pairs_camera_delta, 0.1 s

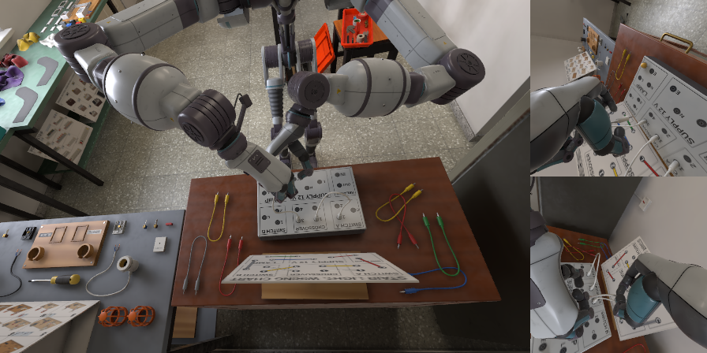R 29 38 613, 16 49 86, 77 48 -42, 0, tips 24 49 134, 28 65 136, 9 56 78. L 76 17 692, 34 91 23, 92 -27 -30, 23, tips 24 -28 133, 25 -88 135, 9 -54 93. Base. Camera 799, -16 -48 -86

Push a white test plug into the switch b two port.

R: position x=+0 y=+1 z=+0 rotation rx=+0.0 ry=+0.1 rz=+0.0 thumb thumb_x=+3 thumb_y=+17 thumb_z=-10 index index_x=+3 index_y=-16 index_z=-11 middle middle_x=+0 middle_y=+0 middle_z=+0 | L: position x=-1 y=+30 z=+2 rotation rx=+0.6 ry=+0.7 rz=+0.1 grip=-5 thumb thumb_x=+0 thumb_y=-2 thumb_z=+0 index index_x=+1 index_y=+5 index_z=+0 middle middle_x=+0 middle_y=+0 middle_z=+0 | base forward=+0 left=+0 turn_left=+0.0
